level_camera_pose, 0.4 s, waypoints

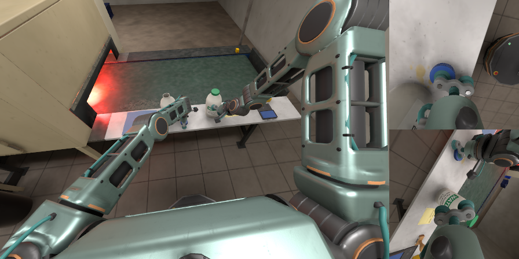R 124 543 491, -35 74 58, -76 -58 29, 40. L -72 724 524, 1 100 3, 7 2 -100, 0. Camera 741, 0 83 55, 100 0 0
R531636373465574558424442529040 L482681381501600503507502400000

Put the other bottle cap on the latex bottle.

R530636373465573559425441529040 L482665380501600499509499400000
